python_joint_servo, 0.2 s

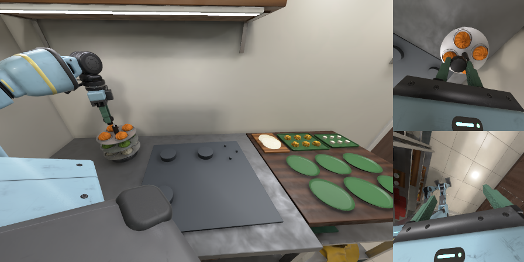R joints 45 124 12 120 -47 96 -149, 314 -386 1153, 0 0 -100, 0 -100 0, 110. L joints 83 120 -49 90 106 -99 143, 229 695 1067, 0 1 -100, 25 97 1, 36. Torso joints 386. Base. Head 49 32. Camera 181 67 1312, 56 64 -52, 75 -66 0
right.servo_j([0.777, 2.166, 0.204, 2.098, -0.814, 1.674, -2.599])
right.gripper.move(0.110)
left.servo_j([1.451, 2.087, -0.851, 1.567, 1.856, -1.731, 2.501])
left.gripper.move(0.036)
torso.move(0.386)
base.move(0.000, 0.000, 0.000)
head.move(0.851, 0.551)

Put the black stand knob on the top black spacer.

right.servo_j([0.776, 2.166, 0.204, 2.098, -0.814, 1.673, -2.599])
left.servo_j([1.415, 2.058, -0.833, 1.503, 1.856, -1.730, 2.601])
left.gripper.move(0.000)
